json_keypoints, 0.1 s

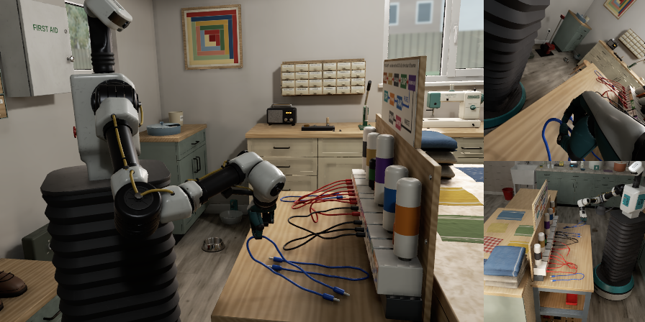R 345 -301 132, 0 0 -100, 20 98 0, 0, tips 17 37 106, 19 51 108, 7 45 63, -10 43 56, -22 41 51. Base. Camera -15 -1289 593, 30 93 -22, 95 -32 -4
{"arm": {"points": [345.3, -300.2, 252.0, 343.1, -310.4, 132.0, 347.0, -290.8, 132.0], "thumb": [17.4, 36.7, 106.5], "index": [19.4, 50.9, 107.7], "middle": [6.7, 44.8, 62.9], "ring": [-10.1, 42.6, 55.7], "little": [-21.6, 41.4, 50.9]}, "base": [0.0, 0.0, 0.000]}

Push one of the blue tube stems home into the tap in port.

{"arm": {"points": [327.9, -278.7, 204.1, 326.1, -289.0, 84.2, 329.2, -269.1, 84.1], "thumb": [21.5, 63.3, 86.0], "index": [25.4, 25.8, 85.2], "middle": [6.7, 44.9, 63.0], "ring": [-10.6, 42.1, 56.0], "little": [-21.2, 41.4, 50.9]}}
